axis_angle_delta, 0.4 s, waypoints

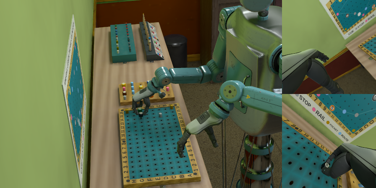R 452 -327 58, 6 -2 -100, 94 -34 6, 9, tips 15 29 124, 16 61 125, 7 45 63. L 416 344 328, 0 0 -100, -100 0 0, 96, tips 15 12 123, 21 -106 124, 4 -106 125. Base. Camera 815 1382 1189, -18 -84 -51, -97 25 -6

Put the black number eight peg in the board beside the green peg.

right position: 0.0 -0.1 -0.6; gripper: 0.0; thumb: 0.1 0.8 -0.2; index: 0.1 -0.6 -0.2; middle: 0.0 0.0 0.0
left position: 0.0 0.0 0.0
base: 0.0 0.0 0.0
